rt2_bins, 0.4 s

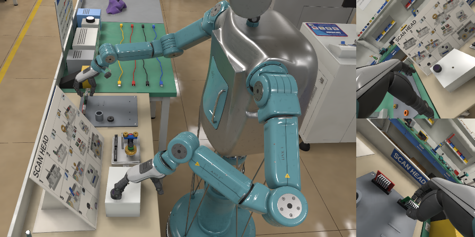R 594 -345 863, 0 0 -100, 100 -7 0, 26, tips 15 26 124, 21 67 125, 4 67 125. L 414 317 987, 1 0 -100, -100 6 -1, 96, tips 15 12 123, 21 -106 124, 4 -107 125. Base. Camera 479 917 1775, -19 -74 -64, -98 17 9

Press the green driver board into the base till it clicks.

0 128 128 128 128 128 128 225 128 131 128 128 125 128 128 124 128 128 128 128 128 128 128 0 128 128 128 128 128 128 128 128 128 128 128 128
